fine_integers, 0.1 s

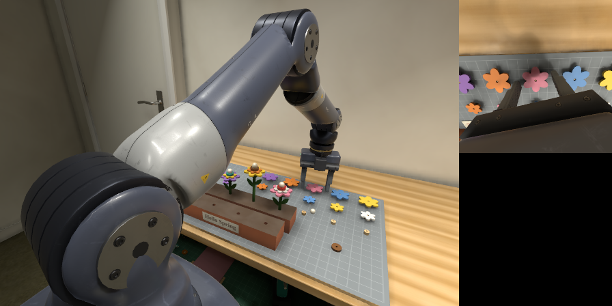R 660 -106 27, -1 1 -100, 26 -97 -1, 65. Base. Camera -31 -192 421, 79 47 -39, 50 -86 -1
65953,-10607,2651,-31089,-4039,89,6486,0,0,0

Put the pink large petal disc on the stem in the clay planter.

65985,-10682,2669,-31089,-4040,83,4586,1,3,0
